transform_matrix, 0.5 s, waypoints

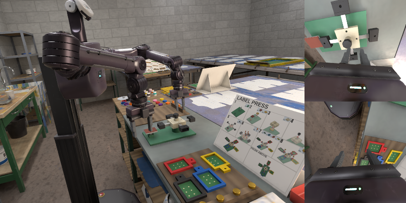R 353 -291 210, 0 0 -100, 82 58 0, 70. L 567 83 166, 2 -13 -99, 100 8 1, 28. Base. Camera 429 -1051 575, -3 96 -29, 100 0 -9
right matrix: -0.575 0.818 0.000 0.353 0.818 0.575 0.000 -0.291 0.000 0.000 -1.000 0.210; gripper: 0.070
left matrix: -0.076 0.997 0.020 0.567 0.989 0.078 -0.127 0.083 -0.129 0.010 -0.992 0.166; gripper: 0.028
base: 0.000 0.000 0.000

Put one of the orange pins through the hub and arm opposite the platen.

right matrix: -0.575 0.818 -0.001 0.353 0.818 0.575 -0.001 -0.290 -0.001 -0.001 -1.000 0.210
left matrix: 0.440 0.898 -0.003 0.589 0.898 -0.440 -0.014 0.217 -0.014 0.003 -1.000 0.159; gripper: 0.034
